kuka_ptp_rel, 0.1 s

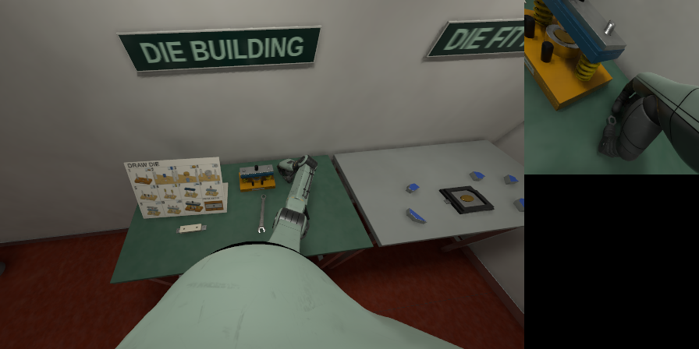R joints 27 36 52 31 -66 -60, 725 -205 1, 1 0 -100, 90 43 0, 16, tips 22 31 128, 23 79 130, 8 53 83, -13 49 74. Torso joints 723. Base. Head -6 52. Camera 105 -8 846, 61 -6 -79, -10 -99 0

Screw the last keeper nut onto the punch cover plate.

PTP_REL {A1 -0.08, A2 -0.28, A3 1.30, A4 -0.25, A5 -0.82, A6 0.65}
GRIP(13.9)
SET_ring({ring_x 0.0, ring_y -0.7, ring_z 0.9})
